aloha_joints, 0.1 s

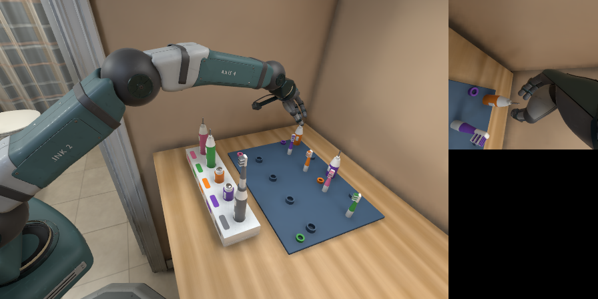R joints 26 51 54 23 -49, 772 -369 111, 14 -58 -80, 98 19 3, 33, tips 15 23 124, 21 71 126, 4 71 125. Torso joints 516. Base. Camera 53 -459 485, 70 38 -61, 49 -87 2
[0.459, 0.896, 0.946, 0.402, -0.861, 0.34, 0.015, 0.023, 0.124, 0.021, 0.071, 0.126, 0.004, 0.071, 0.125, 0.516, 0.000, 0.000, 0.000]

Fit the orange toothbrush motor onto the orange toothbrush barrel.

[0.459, 0.893, 0.951, 0.400, -0.859, 0.34, 0.015, 0.023, 0.124, 0.021, 0.071, 0.126, 0.005, 0.072, 0.125, 0.516, 0.000, 0.000, 0.000]
